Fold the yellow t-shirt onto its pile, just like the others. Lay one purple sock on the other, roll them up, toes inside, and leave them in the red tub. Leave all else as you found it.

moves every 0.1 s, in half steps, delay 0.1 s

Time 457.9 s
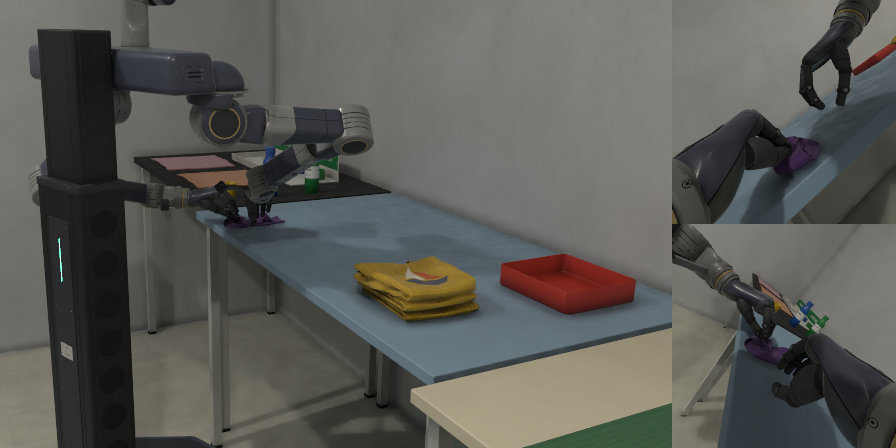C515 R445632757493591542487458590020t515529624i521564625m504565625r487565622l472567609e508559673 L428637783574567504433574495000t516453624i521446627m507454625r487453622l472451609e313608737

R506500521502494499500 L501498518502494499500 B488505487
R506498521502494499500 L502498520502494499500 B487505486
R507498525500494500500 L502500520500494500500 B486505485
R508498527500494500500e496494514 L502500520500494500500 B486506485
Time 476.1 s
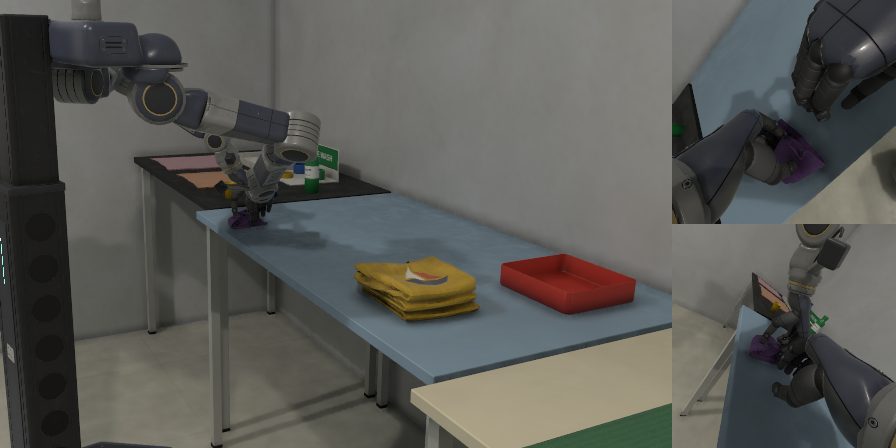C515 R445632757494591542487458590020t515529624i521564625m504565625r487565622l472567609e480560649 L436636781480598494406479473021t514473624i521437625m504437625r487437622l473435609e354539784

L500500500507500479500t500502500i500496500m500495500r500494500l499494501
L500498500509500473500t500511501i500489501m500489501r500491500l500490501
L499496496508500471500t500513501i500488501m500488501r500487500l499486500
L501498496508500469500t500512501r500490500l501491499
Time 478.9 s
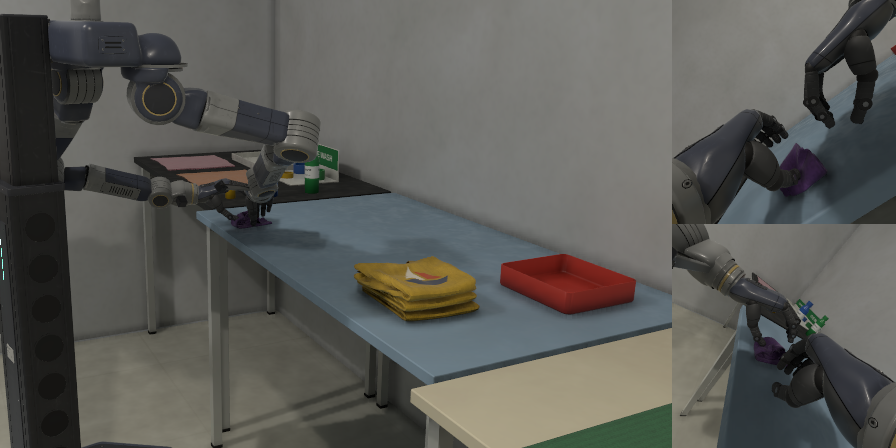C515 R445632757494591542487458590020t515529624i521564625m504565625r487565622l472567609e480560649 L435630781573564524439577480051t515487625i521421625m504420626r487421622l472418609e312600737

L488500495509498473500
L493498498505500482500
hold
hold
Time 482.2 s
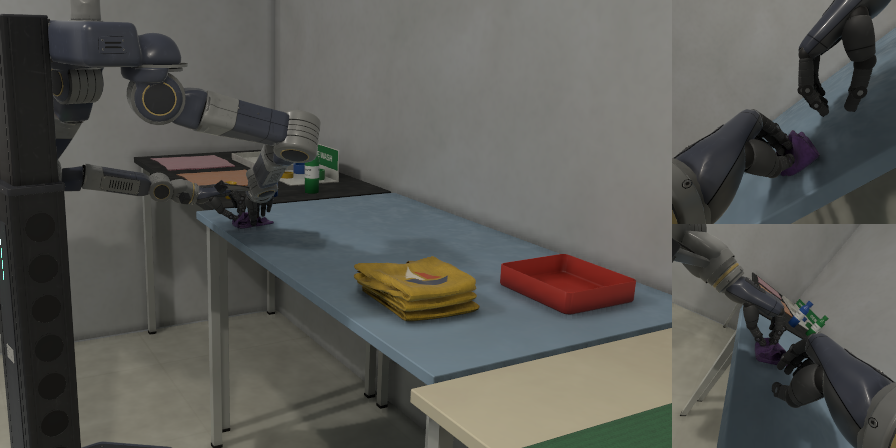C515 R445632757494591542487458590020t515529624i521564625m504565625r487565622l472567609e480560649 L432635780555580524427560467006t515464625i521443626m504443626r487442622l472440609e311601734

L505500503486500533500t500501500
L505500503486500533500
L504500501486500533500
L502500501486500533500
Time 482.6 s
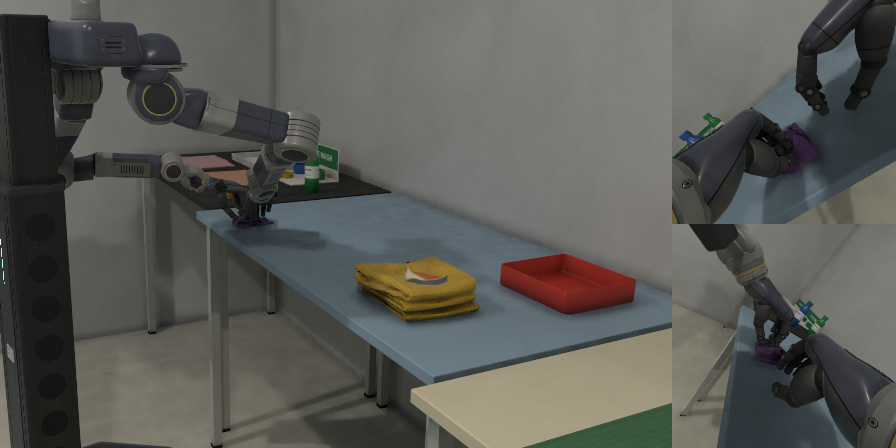C515 R445632757494591542487458590020t515529624i521564625m504565625r487565622l472567609e480560649 L433636781532594514414535462006t515464625i521443626m504443626r487442622l472440609e316598745

L502500501486500533500
L504500501486498533500t501501499
L505500503486498533500m500500499
L505500503486500531500t500500499
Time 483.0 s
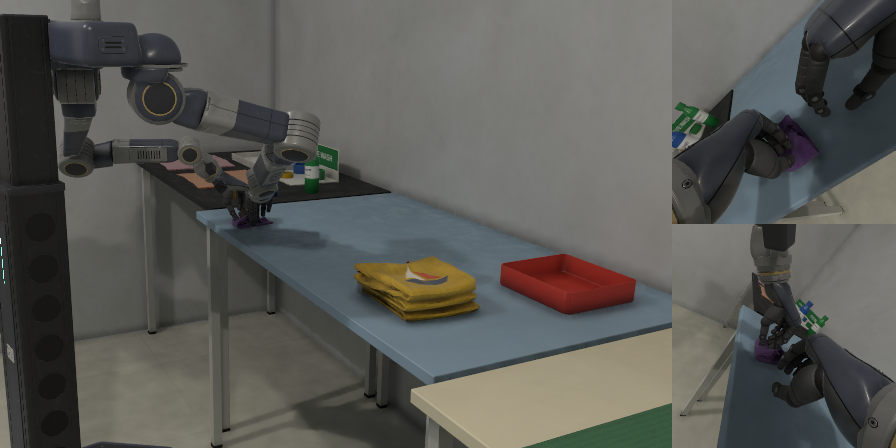C515 R445632757494591542487458590020t515529624i521564625m504565625r487565622l472567609e480560649 L433636781507600504409508459006t515464624i521443626m504443626r487442622l472440609e325592759

L502502501484500532500t500499500
L502502501484500533500t499500500i500502499r500503500l500504500
L502502499488500530500t500496499i500504499m500501500r500506500l500507500
L499502498493500519500t501493498i500505498m500502500
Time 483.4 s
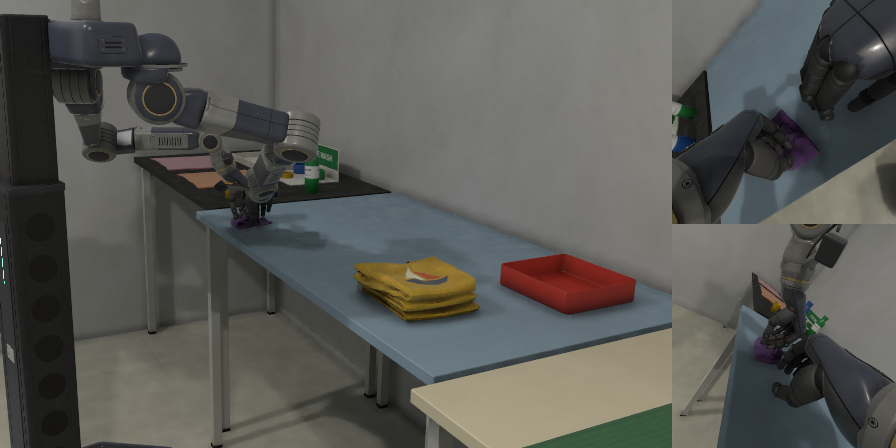C515 R445632757494591542487458590020t515529624i521564625m504565625r487565622l472567609e480560649 L433636781483598492410481460005t515464624i521444625m504443625r487444622l472442609e338584769

L498502499t501494498
Lr500502500
Lt500499500
Lt500500501
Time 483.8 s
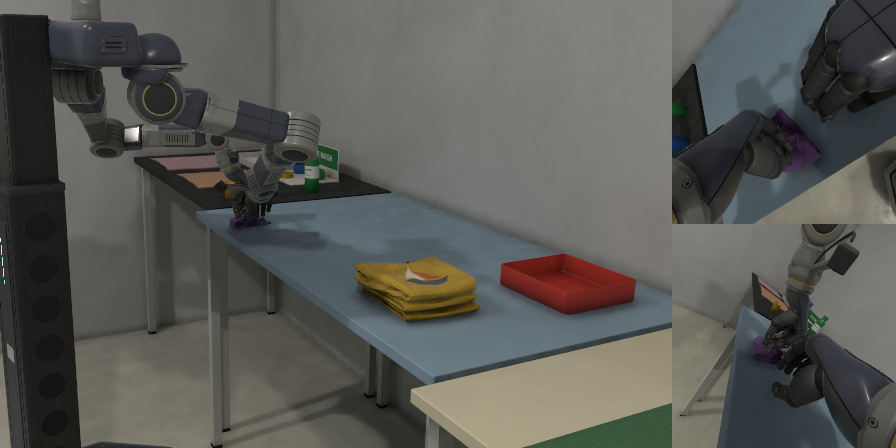C515 R445632757494591542487458590020t515529624i521564625m504565625r487565622l472567609e480560649 L433636781477597490411475461000t516459622i521447624m504446624r487448622l472447609e343581771

L498502499501500496500t500501501i500500501
L496502499506500486500r500501500l500501500
L495500497512500476500t500501500
L495500495513500471500r500501500l500502500
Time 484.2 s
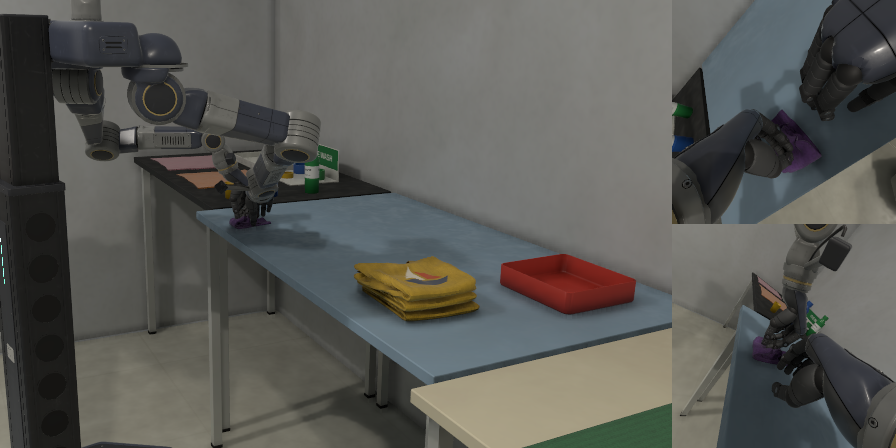C515 R445632757494591542487458590020t515529624i521564625m504565625r487565622l472567609e480560649 L433636781484599493410483460000t515460623i521448625m504446624r487449622l472447609e340583770

L495500497512500470500t500501500r500501500e450530464
L495500497514500469500t500502501m500499501
L495500497513500473500i500499501
L497498497508500483500
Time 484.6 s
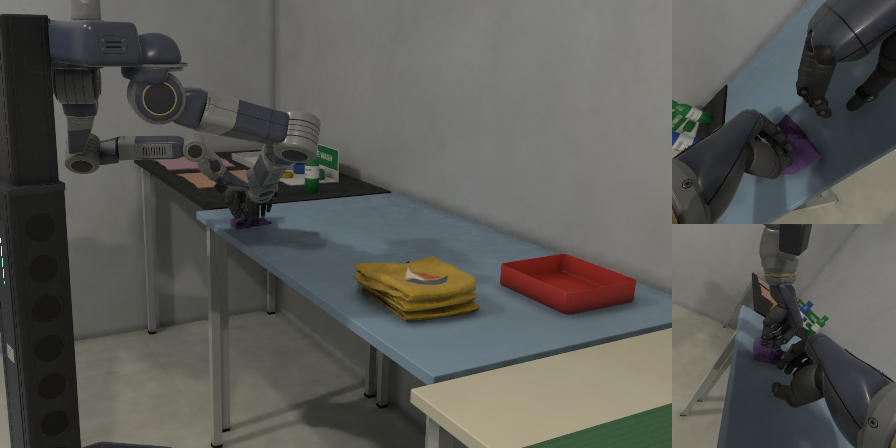C515 R445632757494591542487458590020t515529624i521564625m504565625r487565622l472567609e480560649 L433636781506600503409507459000t515462624i521448625m504446624r487450622l472449609e329590761

hold
Lr500501500
hold
hold
Le508510492
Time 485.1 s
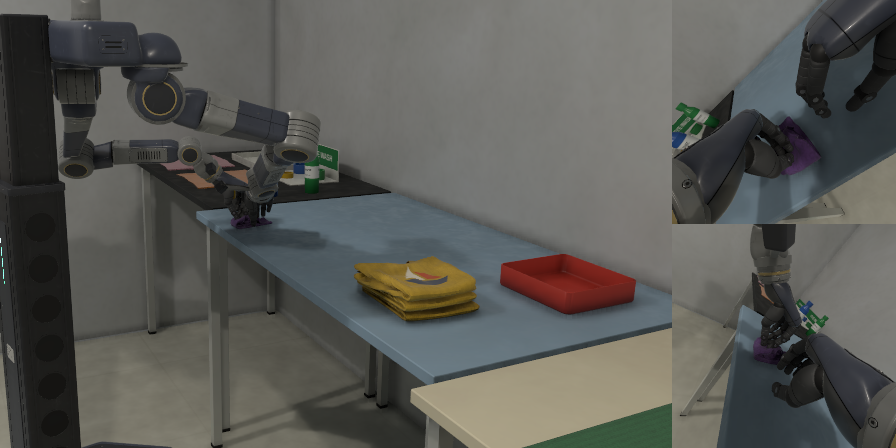C515 R445632757494591542487458590020t515529624i521564625m504565625r487565622l472567609e480560649 L433636781511599505409512460000t515462624i521448625m504446625r487451622l472449609e325593758

L499500498e514530469
Le521542455
L499500498e523542450
Le528538451
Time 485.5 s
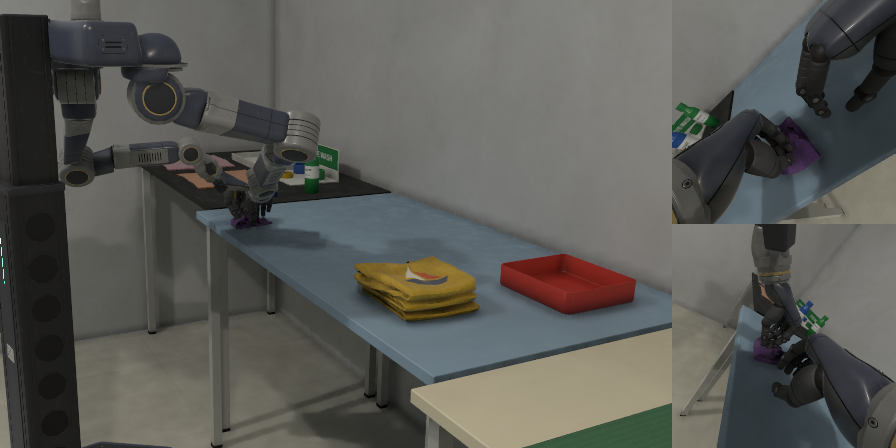C515 R445632757494591542487458590020t515529624i521564625m504565625r487565622l472567609e480560649 L433636781511599505409512460000t515462624i521448625m504446625r487451622l472449609e327598751

Le528532453
Le529528455
Le531524456
Le530520460
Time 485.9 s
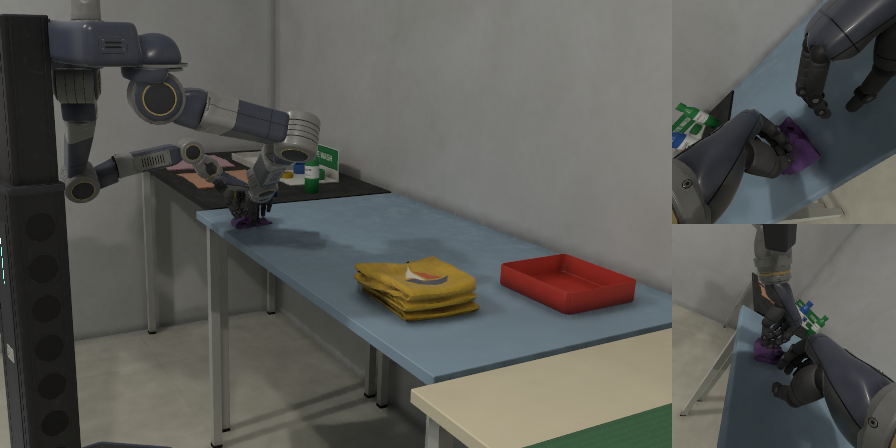C515 R445632757494591542487458590020t515529624i521564625m504565625r487565622l472567609e480560649 L433636781511599505409512460000t515462624i521448625m504446625r487451622l472449609e333606740

L498500499499500504500t500501500i500499500e527512478
L498500499494500516500t500506501i500493501m500494501r500493501l499494501e525494524
L500500500489500526500t500513501i500486501m500487501r499480502l498484501
L498500501487500529500t500517500i500483500m500483500r499477500l500478500
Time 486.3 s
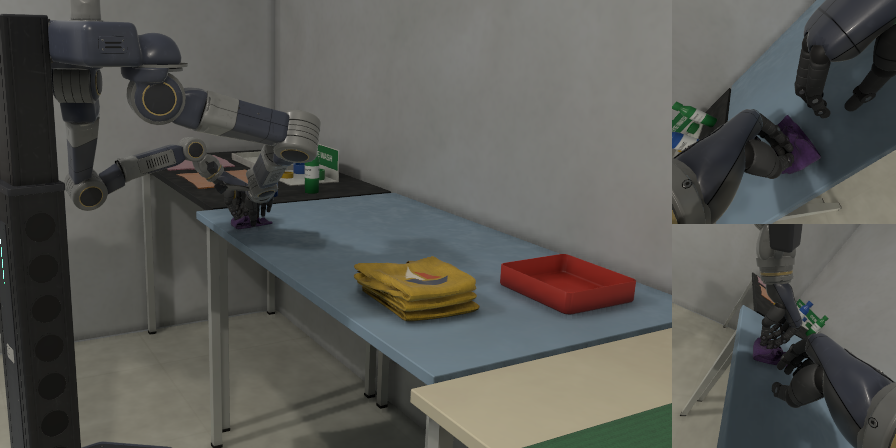C515 R445632757494591542487458590020t515529624i521564625m504565625r487565622l472567609e480560649 L433636780506600503409506459003t515463624i521446625m504444625r487450622l472448609e339608736

L498498499489500526500t500514500i500484499m500483500r501484499
L496496499490500524500i500485499m500487500r501492498
L493496498491500519500i500487499m500490500r501495499l501494499
L491498496494500514500i500490500
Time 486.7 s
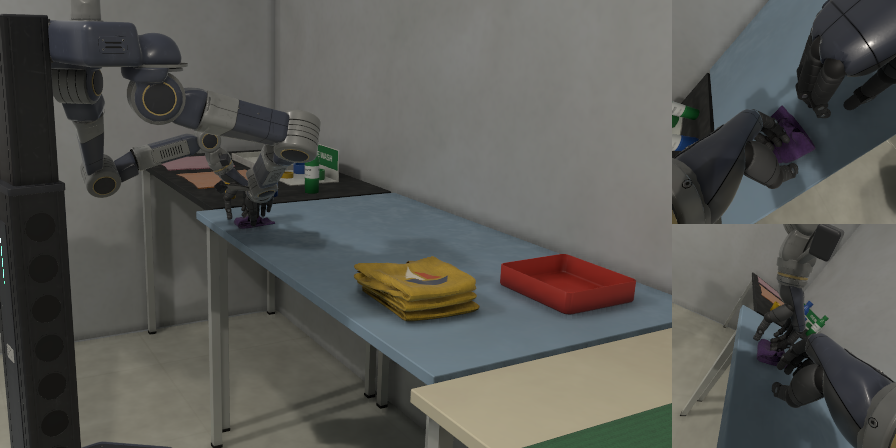C515 R445632757494591542487458590020t515529624i521564625m504565625r487565622l472567609e480560649 L432636780485599494410484460037t515480625i521428625m504427625r487429622l472427610e345602749

L488500493496500507500
L485502492500500500500i500497501m500499501
L480502489502500493500i500499501m500501501
L478504488505500488500i500502501m500503501
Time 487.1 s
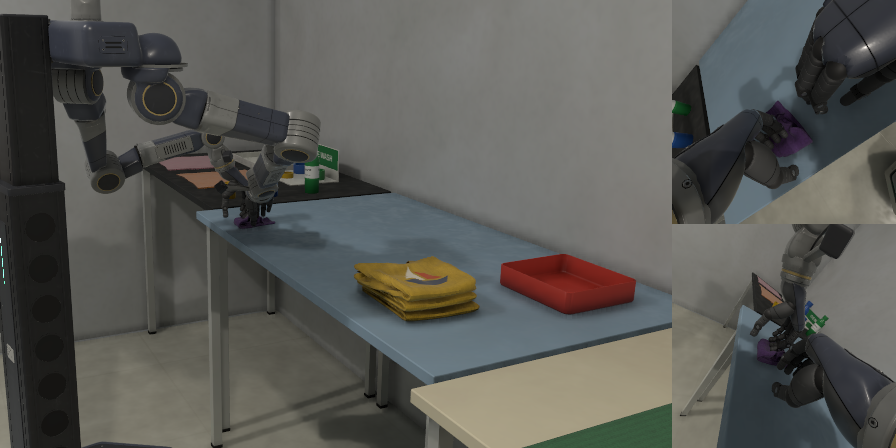C515 R445632757494591542487458590020t515529624i521564625m504565625r487565622l472567609e480560649 L430635779480598491411478460046t515481625i521420625m504420625r488425621l472423609e345601751

L478506488506500486500i500503501
L480506489506500486500i500504500m500504500
L480506489508500483500i500504500
L480508489510500476500m500503500
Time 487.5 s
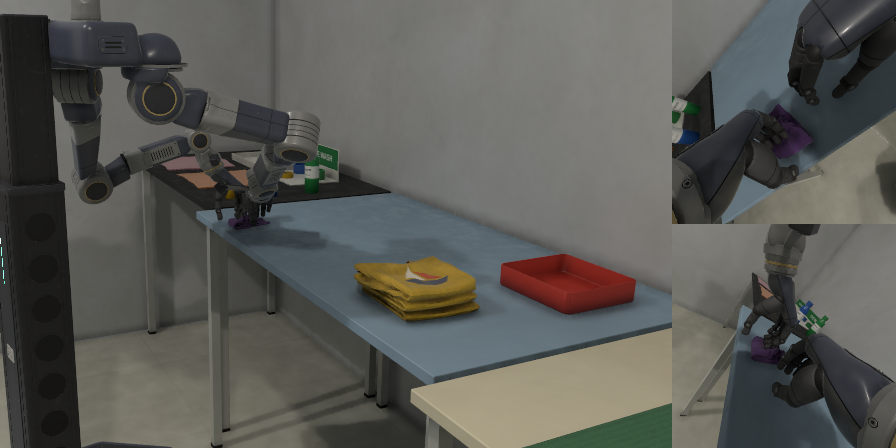C515 R445632757494591542487458590020t515529624i521564625m504565625r487565622l472567609e480560649 L426636777490599496409489460044t515481625i521422626m504423626r488425621l472423609e340607741

L480508489511502474500i500503500m500503500
L482508486513502471500
L482508488514500469500i500502500
L483508492514498469500
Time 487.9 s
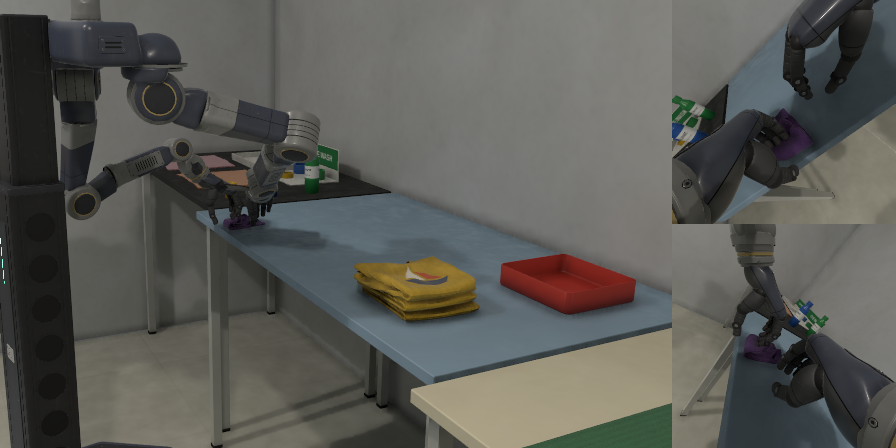C515 R445632757494591542487458590020t515529624i521564625m504565625r487565622l472567609e480560649 L423637775509600504409510460041t515481625i521425625m504426625r488425621l472423609e338613717

L484508494515498471500
L484508494513500471500
L484508494513500471500
L484510494515498471500i500501500
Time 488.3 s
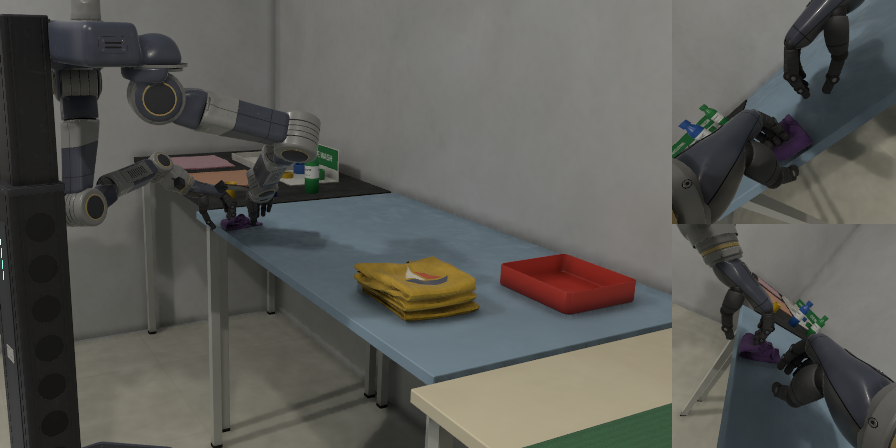C515 R445632757494591542487458590020t515529624i521564625m504565625r487565622l472567609e480560649 L420639773532594513414534462040t515481625i521426626m504426625r488425621l472423609e350611690

L486510496513498473500
L487510497513498473500m500500499
L487510497513498471500e518490484
L489510497513498471500
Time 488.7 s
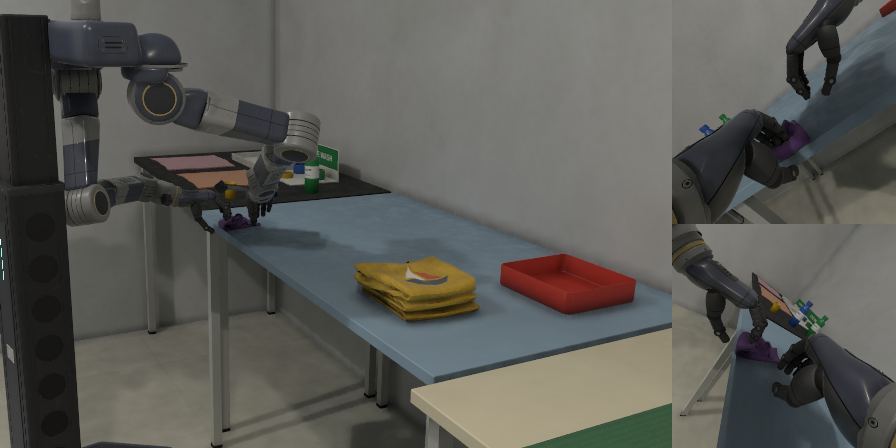C515 R445632757494591542487458590020t515529624i521564625m504565625r487565622l472567609e480560649 L419640773551583522424556467040t515481625i521426626m504426625r488425621l472423609e355607681

L491510498511500474500
L493510498511500474500
L493508498511500474500
L495508497511500474500m500500501
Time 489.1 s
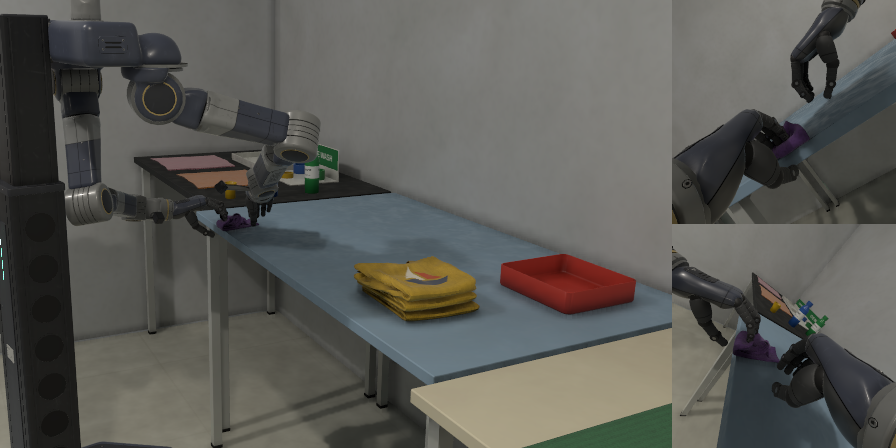C515 R445632757494591542487458590020t515529624i521564625m504565625r487565622l472567609e480560649 L418642772567568530438573473040t515481625i521426626m504426625r488425621l472423609e358606680

L496508499511498478500
L496504501505498488500
L496500501501500496500i500501499
L498500499
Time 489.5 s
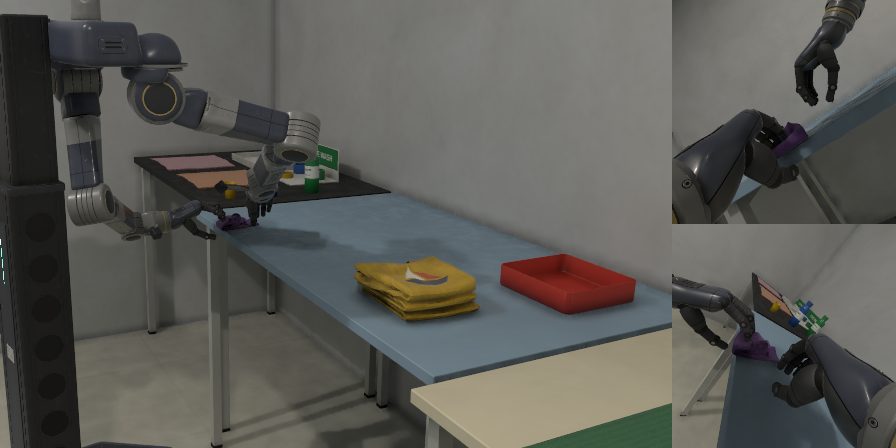C515 R445632757494591542487458590020t515529624i521564625m504565625r487565622l472567609e480560649 L418643772576555535450584478040t515481625i521426626m504425626r488425621l472423609e358607683

hold
hold
Li500499500m500500499r500499500
L498492499499500502500t500503499i500496500m500497499r500496500l500497500
L498486499497498505500t500503500i500495501m500496500
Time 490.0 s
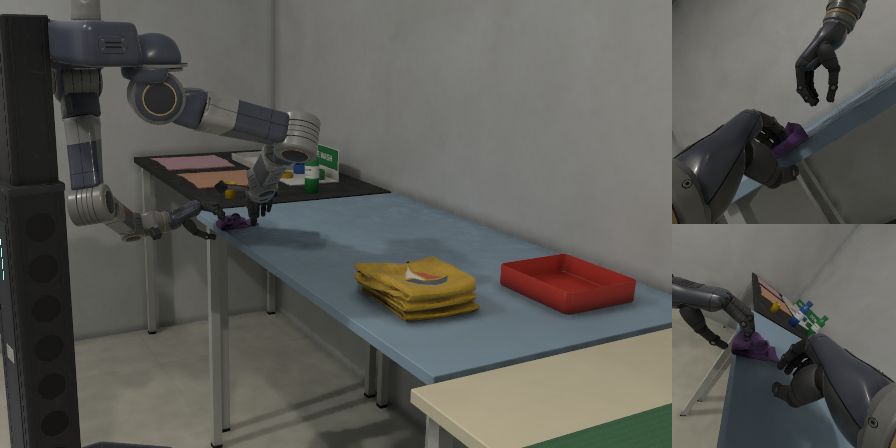C515 R445632757494591542487458590020t515529624i521564625m504565625r487565622l472567609e480560649 L417643772577554534450584478040t515481625i521426625m504425626r488425621l472423609e358607683

L498484499498496507500m500497500
L497484497498496507500i500499500m500499500
L499484498497498505500i500501500
L502486501497498505500
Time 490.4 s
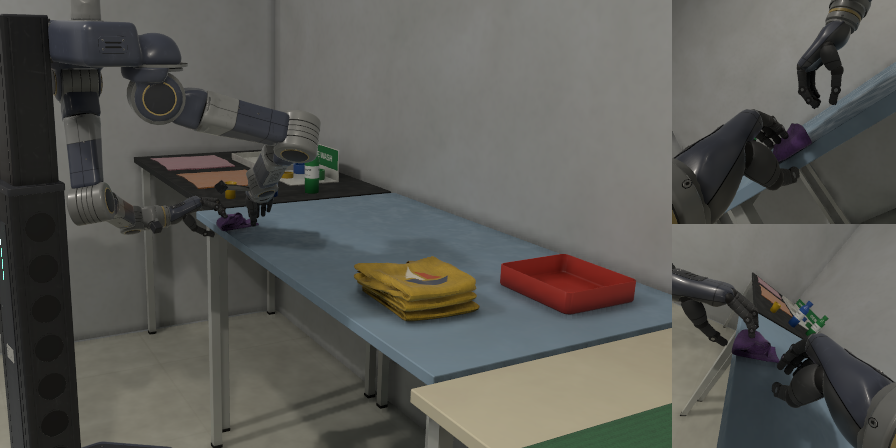C515 R445632757494591542487458590020t515529624i521564625m504565625r487565622l472567609e480560649 L417640772573559535447581475047t515484625i521421626m504422625r488421621l472420609e359606679

L505492503496498507500
L505496503497496505500
L507500504499496504500
L507506504499498504500
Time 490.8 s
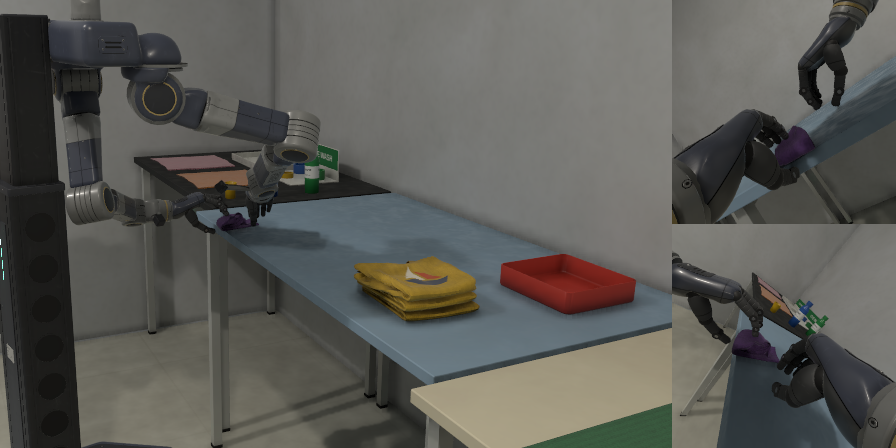C515 R445632757494591542487458590020t515529624i521564625m504565625r487565622l472567609e480560649 L418638772570563535444578472047t515484625i521422625m504422625r488421621l472420609e359605678

L505508505499500502500
L505508503499500502500
L503510503499500502500
L502510501
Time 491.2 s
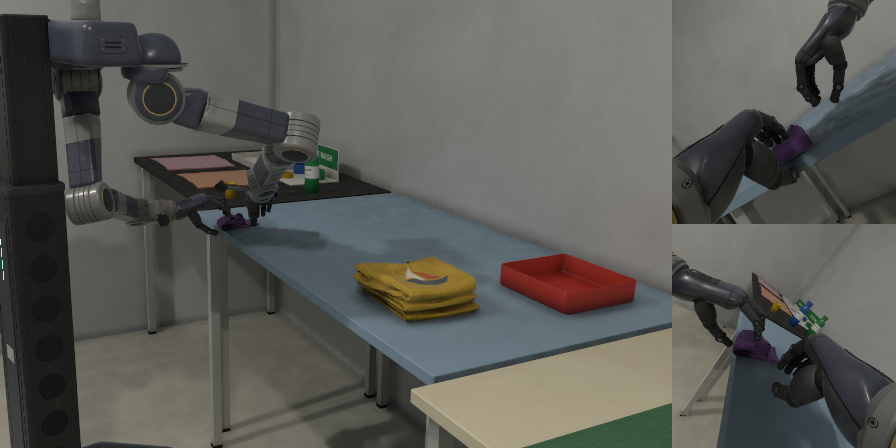C515 R445632757494591542487458590020t515529624i521564625m504565625r487565622l472567609e480560649 L420640773567565535442576471047t515484625i521422625m504422625r488421621l472420609e359606679

L500510500
L498508499
hold
Lm500501500
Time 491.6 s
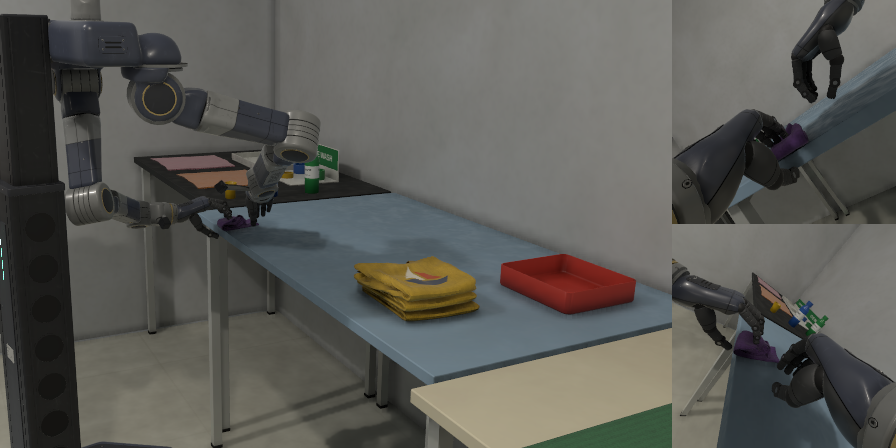C515 R445632757494591542487458590020t515529624i521564625m504565625r487565622l472567609e480560649 L421642773567565534442576471047t515484625i521422625m504422625r488421621l472420609e358606680

hold
hold
hold
hold
L498502501m500501501
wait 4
Lt500495500i500505500m500506499r500505500l500506500
hold
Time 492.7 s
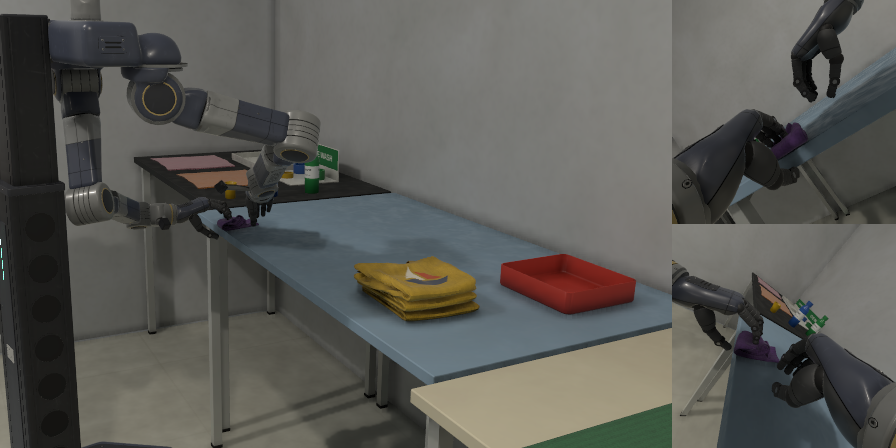C515 R445632757494591542487458590020t515529624i521564625m504565625r487565622l472567609e480560649 L420642774567565534442576471047t515484625i521422626m504422626r488421621l472420609e358606680

L500500500t500495500i500505500
Lt500495499m500503499r500506500l500504500
L498500501t500498500i500503500m500503500r500502500l501500500
Lt500495499i500504499r500505500l500504500
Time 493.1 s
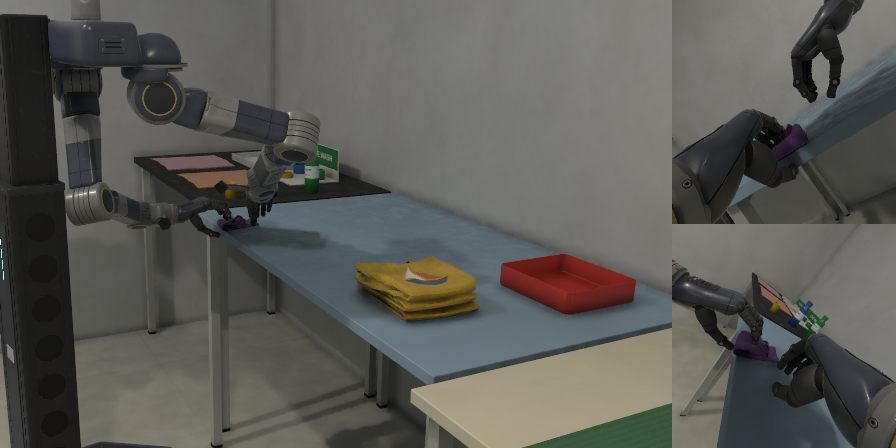C515 R445632757494591542487458590020t515529624i521564625m504565625r487565622l472567609e480560649 L421642774567565534442576471038t515479625i521426626m504426625r488427621l472426609e358606680

Lt500493499i500505499m500503500
L498500499t499500500i500502500r500499500l500499500
L496498499501500498500t500501500
L493500498t500502500i500502500
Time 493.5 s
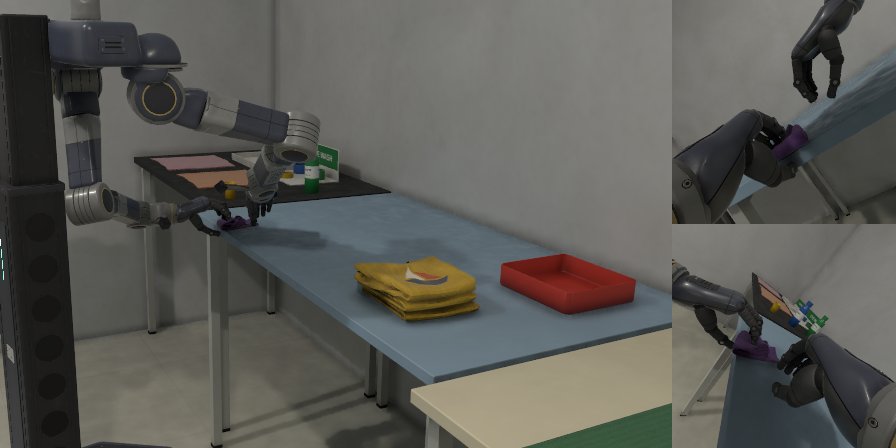C515 R445632757494591542487458590020t515529624i521564625m504565625r487565622l472567609e480560649 L421642773568565535442576471035t515477624i521427626m504427626r488430621l472428609e358606680

L491502496501500496500
L490500494501500496500m500503499
L491500496501500498500
L491502496501500498500i500503499
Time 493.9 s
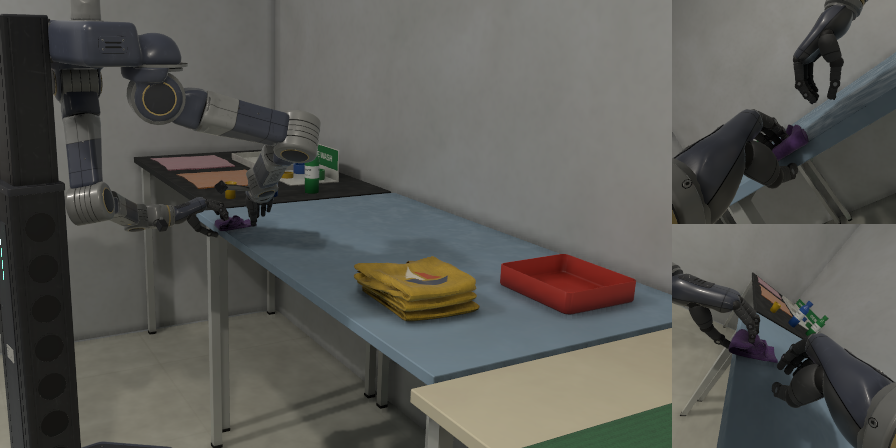C515 R445632757494591542487458590020t515529624i521564625m504565625r487565622l472567609e480560649 L419642773569563535444578472036t515478624i521427626m504427625r488428621l472426609e359606679

L490502494501500496500
L490500494501500496500
L491502496501500498500i500502500
hold
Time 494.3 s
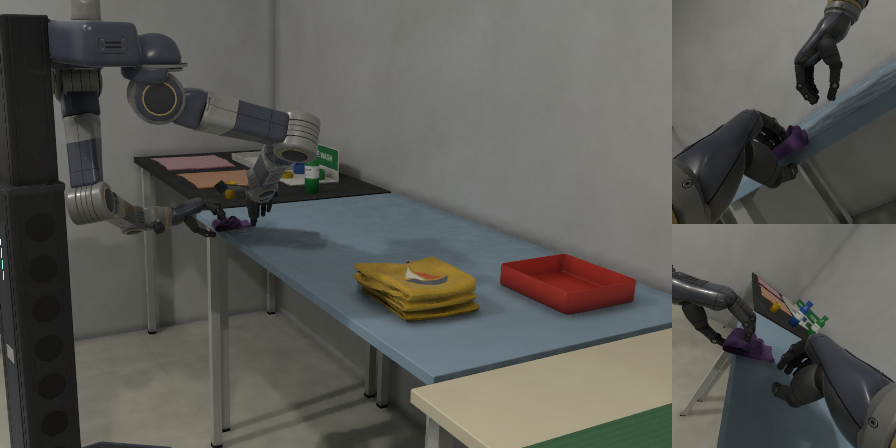C515 R445632757494591542487458590020t515529624i521564625m504565625r487565622l472567609e480560649 L417642772571561536446580473035t515478624i521429625m504428625r488428621l472426609e359606679

hold
hold
L500498500t500497500i500504500m500504500r500503500l500504500
L501494502t500496500i500505500m500505500r500504500l500505500e506498500
L502492501t500496500i500505500m500505500r500504500l500505500
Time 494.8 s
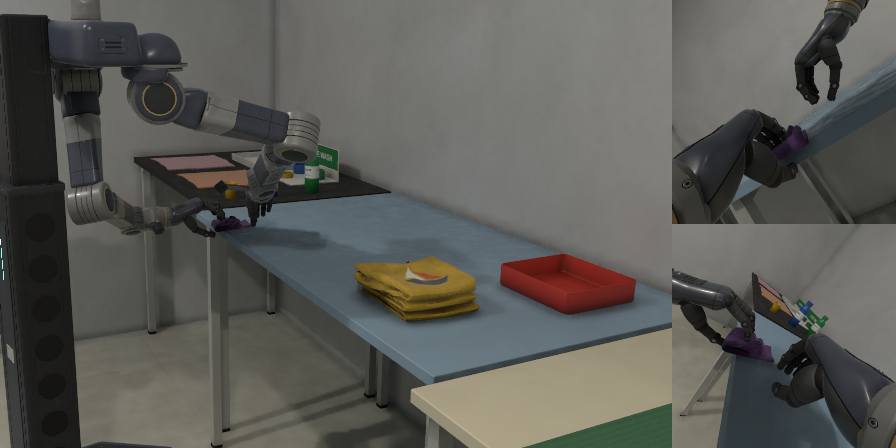C515 R445632757494591542487458590020t515529624i521564625m504565625r487565622l472567609e480560649 L417642772571560536446580473033t515477624i521430625m504429625r488429621l472428609e359605679

L502494501499500502500t500496500i500506500m500505500r500504500l500505500
L501494502t500496500i500506500m500505500r500504500l500505500
L501492502i500506500m500505500r500504500l500505500
L501494502499500502500t500496501i500506500m500506500r500504500l500505500
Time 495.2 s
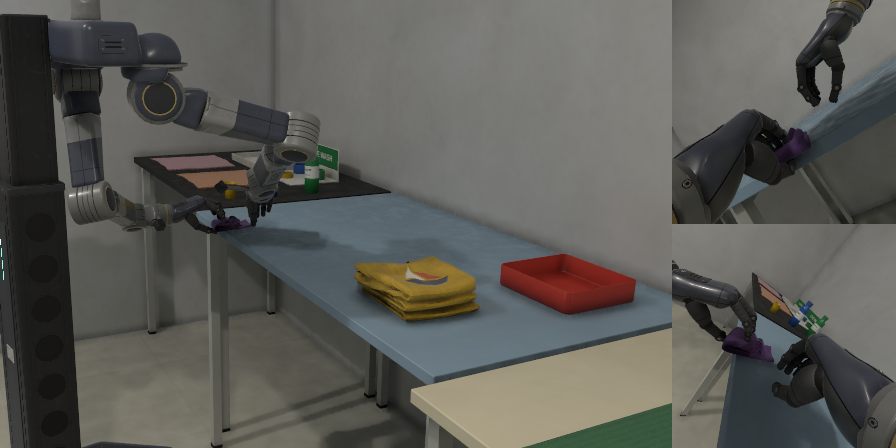C515 R445632757494591542487458590020t515529624i521564625m504565625r487565622l472567609e480560649 L418640772570561536445579472022t515472624i521435626m504434626r488435621l472434609e360605679

L501494502t500496500i500507499m500506499r500504500l500505500
L502492499499500504500t500496500i500507499m500506499r500504500l500505500
L502492499497500505500t500494500i500507500m500506500r500504500l500505500
L500494500495500505500i500506500m500505500r500504500l500505500
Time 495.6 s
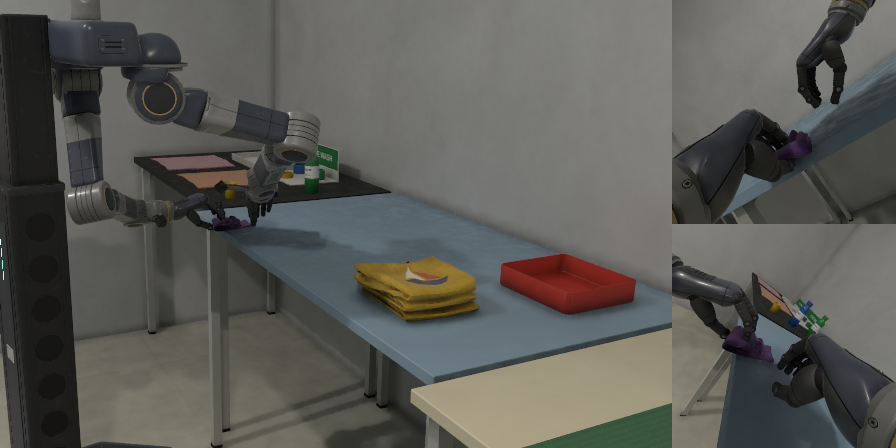C515 R445632757494591542487458590020t515529624i521564625m504565625r487565622l472567609e480560649 L419639772569564535443577472013t515469625i521441626m504440625r488439621l472441609e360605678

L498496501496500507500t500494500i500507500m500506500r500504500l501505500
Lt500492499i500509498m500507499r500504500l501505500
Lt500491499i500510498m500507499r500504500l500505500
Lt500495498i499506498m500508498r500504500l500505500
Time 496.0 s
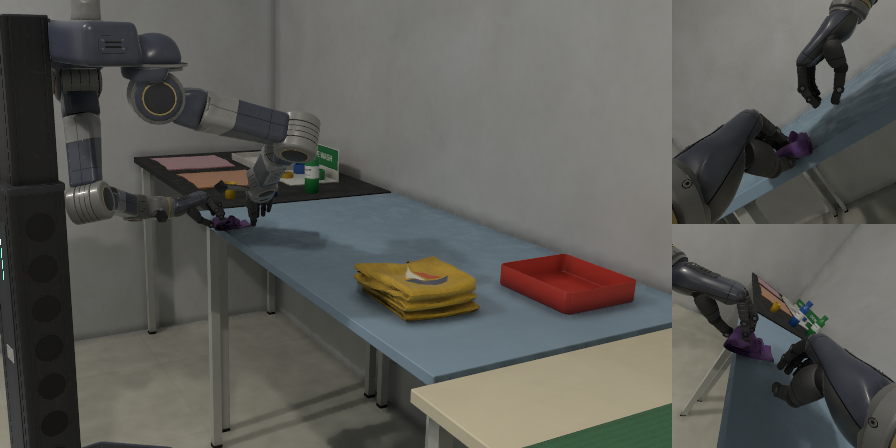C515 R445632757494591542487458590020t515529624i521564625m504565625r487565622l472567609e480560649 L419638773566567534440574470008t515467626i522445627m503444627r488444621l473447609e359605677

Lt500495498m501506498r500505500
Lt501482495i498511496m501506497r500507500
Lt502471490i498517494m501508495
Lt504463485i498521491m501511494
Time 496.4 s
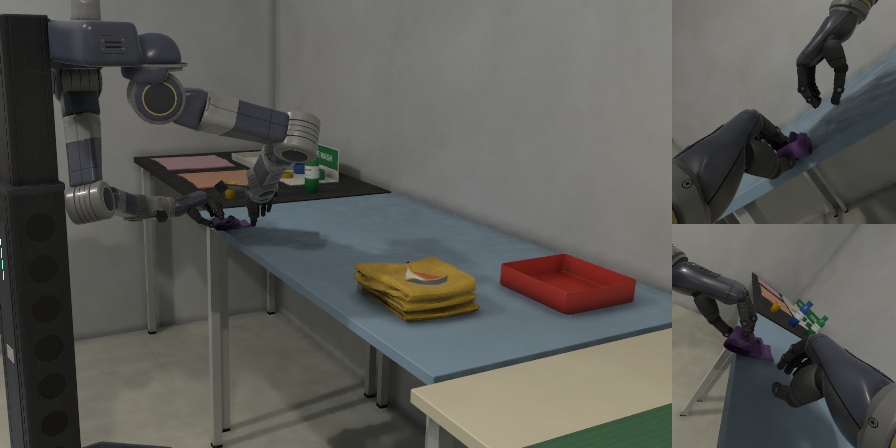C515 R445632757494591542487458590020t515529624i521564625m504565625r487565622l472567609e480560649 L419638773566567534440574470006t515466626i521445627m504446627r487451622l472451609e359605677

Lm501511494
hold
Lt503467485
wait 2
L502496501493500512500
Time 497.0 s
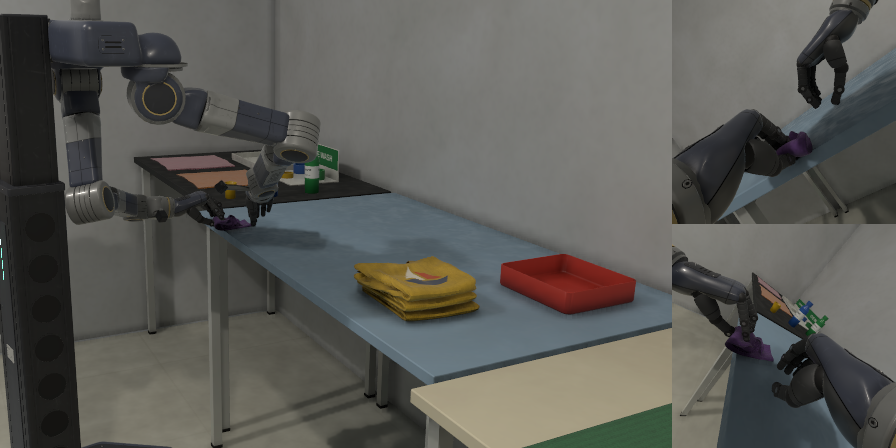C515 R445632757494591542487458590020t515529624i521564625m504565625r487565622l472567609e480560649 L419638773566567534440574470004t516464625i523444627m504445627r488453622l472451609e359605677

L507488502488500524500
L509484504485498529500
L510484506485498529500
L508484506485498529500
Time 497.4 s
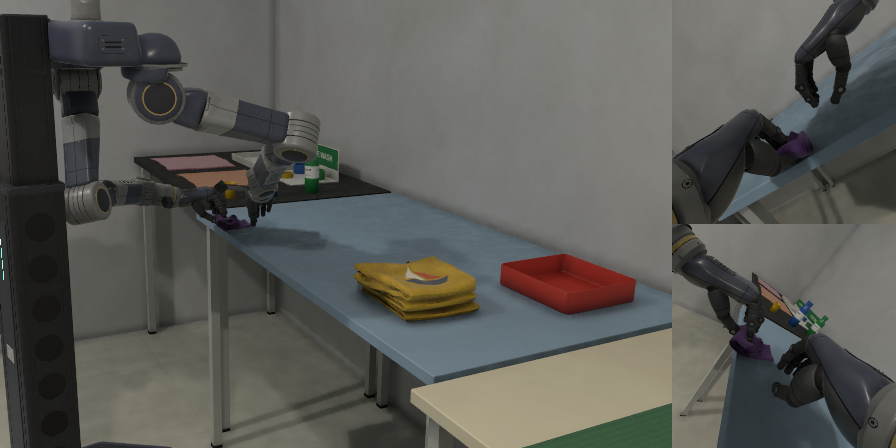C515 R445632757494591542487458590020t515529624i521564625m504565625r487565622l472567609e480560649 L420636773553580527428559463004t516464625i523445627m504446626r488453621l472451609e357605678

L508486506485498529500e489518536
L508486506485498529500e487522549
L508488508483498530500e471524568
L508490508485498527500e453526590
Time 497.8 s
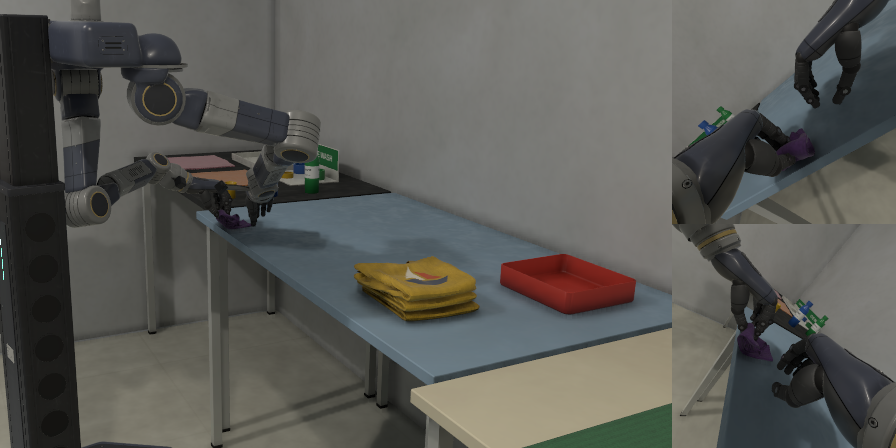C515 R445632757494591542487458590020t515529624i521564625m504565625r487565622l472567609e480560649 L422634774533593518418537457004t516464626i523445627m504446626r488453621l472451609e354609685

L506492507486496525500
L505498503484496525500e407510657
L507500504485496527500
L512494507485496527500
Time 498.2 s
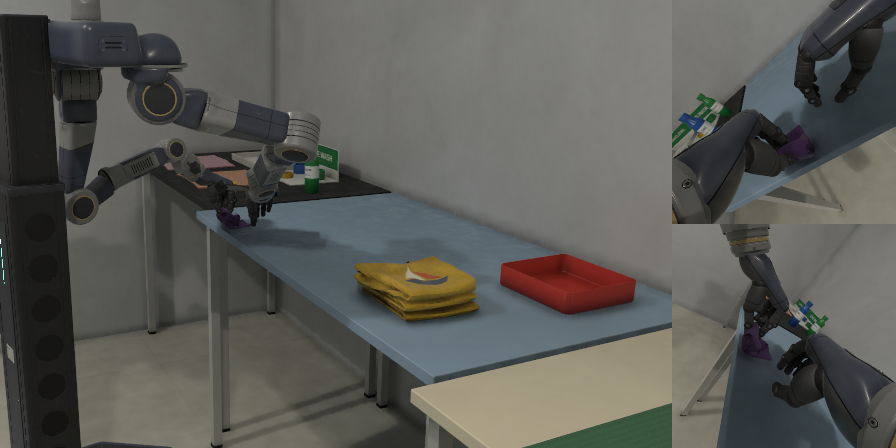C515 R445632757494591542487458590020t515529624i521564625m504565625r487565622l472567609e480560649 L423633775512599507414514452004t516464626i523445627m504446626r488453621l472451609e339613711

L513492509483496528500
L513494509483496528500
L513496509483496528500
L515498508483498528500
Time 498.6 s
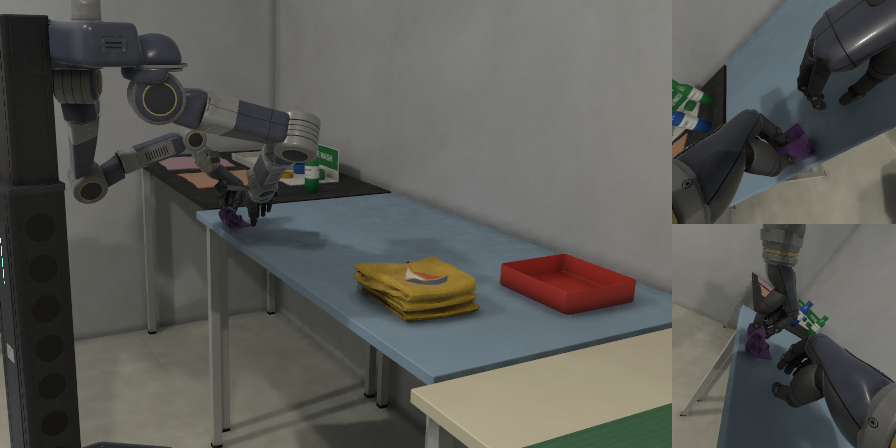C515 R445632757494591542487458590020t515529624i521564625m504565625r487565622l472567609e480560649 L426632777490599495415489449004t516464626i523445627m504446626r488453621l472451609e337606742

L515500508483498528500
L513500509483498528500
L513500509482498526500
L513502509484498525500
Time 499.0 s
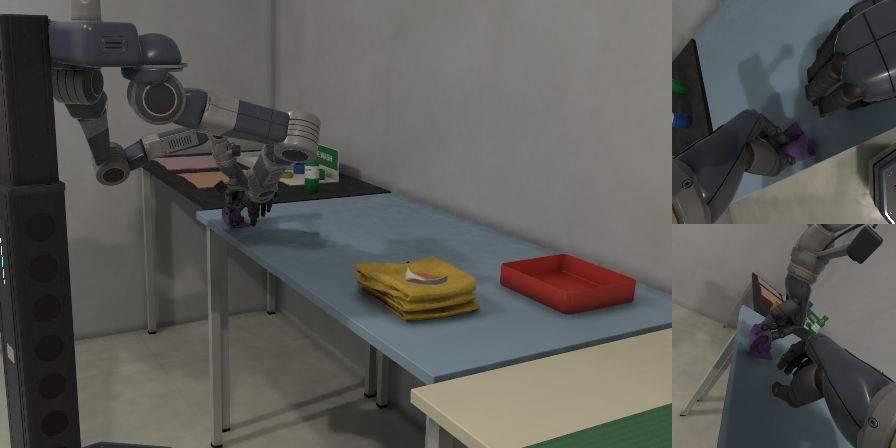C515 R445632757494591542487458590020t515529624i521564625m504565625r487565622l472567609e480560649 L428632779469593481421464451003t516465626i523446627m504447626r488453621l472451609e348596757

L513506509484498525500e556452536
L513506509484498525500e557448534
L513506509486498525500e562452522
L510506507488498518500
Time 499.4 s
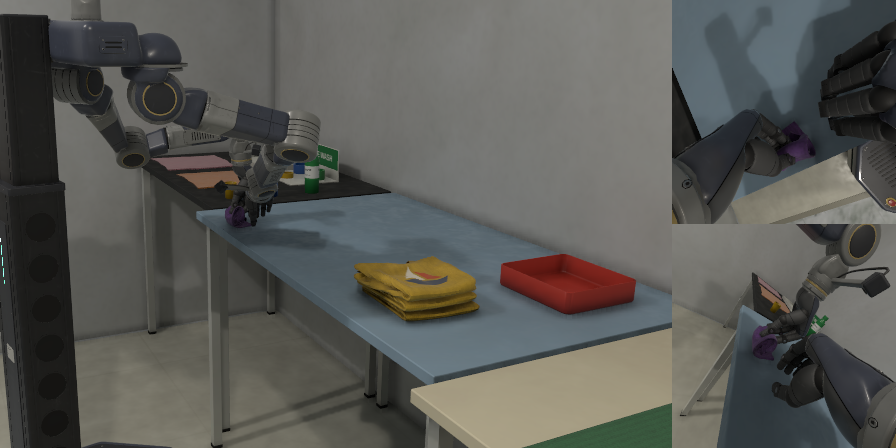C515 R445632757494591542487458590020t515529624i521564625m504565625r487565622l472567609e480560649 L431633780452582469431443456003t516465626i523446627m504447626r488453621l472451609e360586765

L505502503494500508500
hold
hold
hold
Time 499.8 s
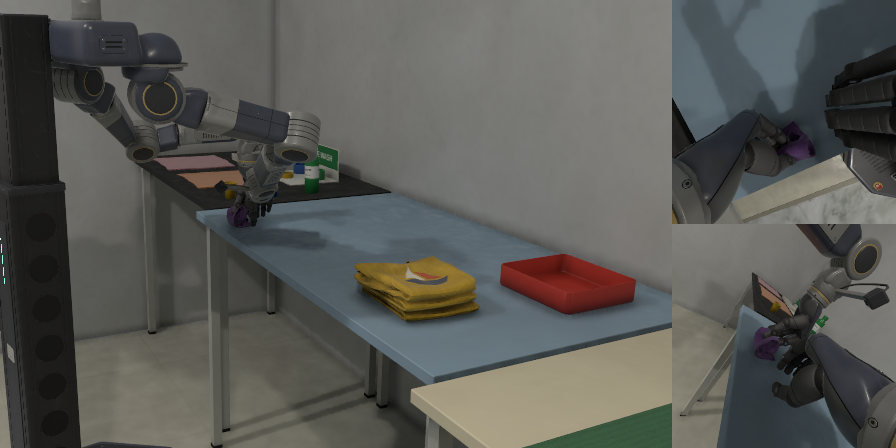C515 R445632757494591542487458590020t515529624i521564625m504565625r487565622l472567609e480560649 L432633781447578466435437458003t516465626i523446627m504447626r488453621l472451609e367582766

L497492497506500492500
L495484495510500485500
L493480496512500482500
L493478496512500482500
